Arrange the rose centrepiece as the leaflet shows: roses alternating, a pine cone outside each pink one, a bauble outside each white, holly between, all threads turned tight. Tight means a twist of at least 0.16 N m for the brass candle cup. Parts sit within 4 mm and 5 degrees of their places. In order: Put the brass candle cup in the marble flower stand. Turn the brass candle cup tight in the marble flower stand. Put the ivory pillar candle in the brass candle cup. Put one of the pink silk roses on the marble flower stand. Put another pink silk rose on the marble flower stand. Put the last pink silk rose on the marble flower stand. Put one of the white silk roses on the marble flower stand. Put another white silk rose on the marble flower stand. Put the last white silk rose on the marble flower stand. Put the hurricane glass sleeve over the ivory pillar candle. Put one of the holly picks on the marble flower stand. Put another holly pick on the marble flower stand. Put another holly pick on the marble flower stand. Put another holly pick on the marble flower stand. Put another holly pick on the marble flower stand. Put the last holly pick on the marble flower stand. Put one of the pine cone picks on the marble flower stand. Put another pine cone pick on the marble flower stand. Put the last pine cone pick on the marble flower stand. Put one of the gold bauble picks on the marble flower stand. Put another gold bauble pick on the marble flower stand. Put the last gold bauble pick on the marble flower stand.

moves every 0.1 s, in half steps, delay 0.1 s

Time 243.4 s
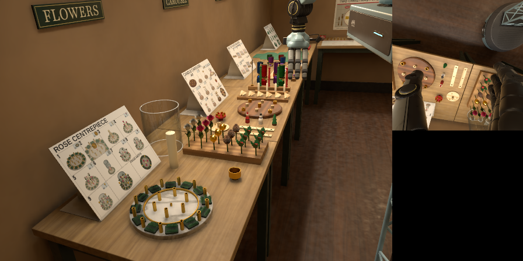C525 R612595609500600500478500402152t500408676i530590678m500590678r470590678e644436542

hold
Ri500503499r500503499
Ri500513494r500513494
Ri500520490r500520490
Ri500528482r500528482
Ri500522485r500522485
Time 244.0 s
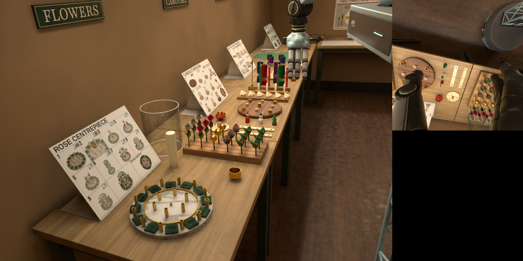C525 R612595609500600500478500402152t500408676i530605672m500590678r470605672e644436542

Ri500515489r500515489
Ri500508494r500508494
hold
hold
R498494490t500504500m500497500
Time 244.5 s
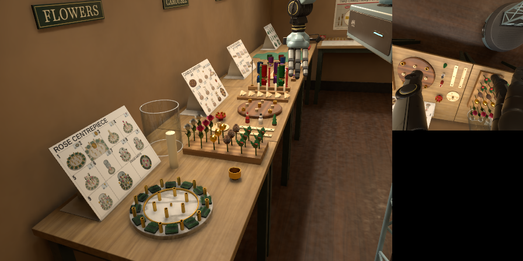C525 R612595609500600500478500402152t500407676i530624658m500590678r470624658e644436542

R497486477t500507500m500493500
R491482451t500510500m500490500
R488488420t500511500m500489500
R484496397500498500500t500510499m500490499
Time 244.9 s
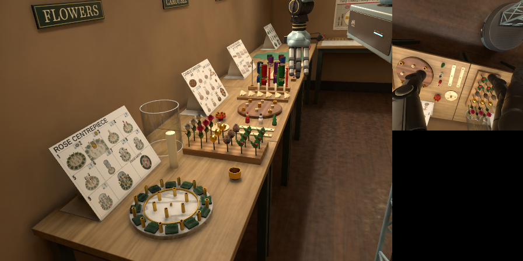C525 R611592600500600500478500402139t500417676i530623658m500580679r470623658e642430539

R483500387500496500500t500508499m500490499
R484504386500482500500t500507499m500490499
R483508387497464500500t500506500m500489500
R484510400497446500500t500507500m500489500
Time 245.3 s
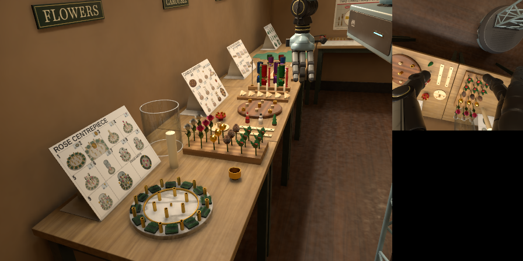C525 R607593578500600501491501400117t500426676i530623658m500567678r470623658e637420534

R486508416497436500500t500507500m500488500
R488506431499430499500t500508500m500488500
R487506441499430499500t500509500m500494500
R484506447500430500500t500509500m500495500e491496497
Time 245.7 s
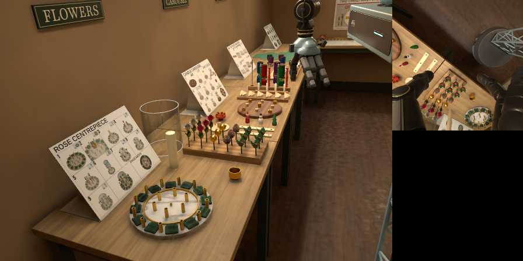C525 R605595563500600500537500407097t500434676i530623658m500554678r470623658e635418532

R483506448499430501500t500509500m500497500e490496499
R482506450497430500500t500509500e484496499
R480506451499432499500t500498500m500497500e483498500
R477506451500432500500t500506500i500499501m500485499r500499501e480498501
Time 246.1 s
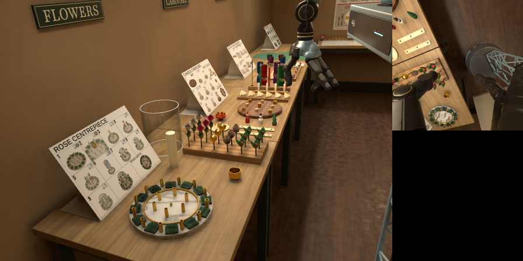C525 R601596553500600500577500436086t500442676i530623658m500551678r470623658e632417532

R476506453500430500500t500499500i500501499m500499500r500501499
R475506454500430500500t500504500
R470506456500430500500t500504500
R468506458500432500500i500502498r500502498
